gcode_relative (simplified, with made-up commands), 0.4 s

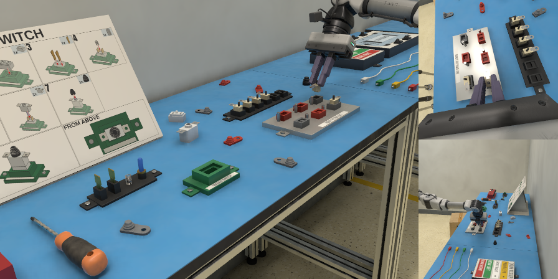R 727 -439 68, 23 54 -81, 92 -40 -1, 14. Base. Camera 599 644 379, 34 -85 -40, -94 -35 -6

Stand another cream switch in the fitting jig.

G91 G1 X-0.8 Y0.1 Z-7.2 A0.1 B0.0 C0.6 S0.0
